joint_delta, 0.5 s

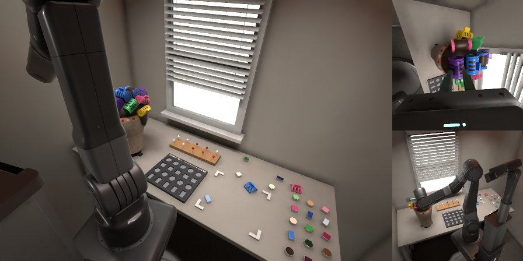R joints -64 10 108 -40 61 7, 381 250 352, 56 -14 -81, 79 -19 58, 24. Torso joints 433. Base. Camera -204 -259 672, 81 19 -56, 26 -96 6

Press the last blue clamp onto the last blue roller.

R585436463657650339500 B500500500
